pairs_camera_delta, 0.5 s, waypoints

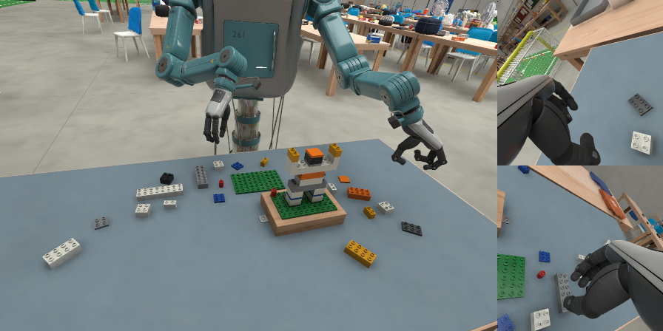R -93 -90 787, -6 82 57, -44 49 -75, 25, tips 15 27 124, 24 66 126, 6 67 125. L 448 6 704, -6 82 57, -94 -24 24, 27, tips 16 -18 106, 16 -76 107, 6 -44 74. Base. Camera 524, 6 -82 -57

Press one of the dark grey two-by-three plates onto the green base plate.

R: position x=+0 y=+0 z=+0 rotation rx=+0.0 ry=-0.3 rz=-0.3 grip=-1 thumb thumb_x=+0 thumb_y=+0 thumb_z=-1 index index_x=+0 index_y=+0 index_z=+1 middle middle_x=+1 middle_y=+0 middle_z=+0 | L: position x=-1 y=-1 z=+0 rotation rx=-0.1 ry=+0.2 rz=+0.1 grip=+1 thumb thumb_x=+1 thumb_y=+1 thumb_z=+0 index index_x=+0 index_y=+0 index_z=+0 middle middle_x=+0 middle_y=+0 middle_z=+0 | base forward=+70 left=+41 turn_left=-2.9
